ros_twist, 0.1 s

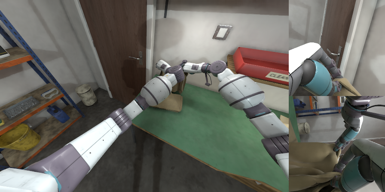R 914 -237 1053, 81 14 -57, 1 97 25, 0, tips 24 49 153, 30 69 156, 5 66 154. L 941 -77 1051, 78 -12 -62, -39 -86 -32, 0, tips 19 -49 152, 31 -65 155, 4 -64 155. Base. Head 6 46. Camera 184 7 1468, 69 7 -72, 10 -100 0

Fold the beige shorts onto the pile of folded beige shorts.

right_twist: {linear: {x: -0.016, y: 0.024, z: -0.048}, angular: {x: 0.00, y: 0.09, z: 0.00}}
right_gripper: {position: 0.000}
right_thumb: {thumb_x: 0.000, thumb_y: 0.000, thumb_z: 0.000}
right_index: {index_x: 0.000, index_y: 0.000, index_z: 0.000}
right_middle: {middle_x: 0.000, middle_y: 0.000, middle_z: 0.000}
left_twist: {linear: {x: -0.015, y: 0.022, z: -0.043}, angular: {x: 0.00, y: 0.00, z: 0.00}}
left_gripper: {position: 0.000}
left_thumb: {thumb_x: 0.000, thumb_y: 0.000, thumb_z: 0.000}
left_index: {index_x: 0.000, index_y: 0.000, index_z: 0.000}
left_middle: {middle_x: 0.000, middle_y: 0.000, middle_z: 0.000}
cmd_vel: {linear: {x: 0.000, y: 0.000}, angular: {z: 0.00}}
head: {pan: 0.00, tilt: 0.00}
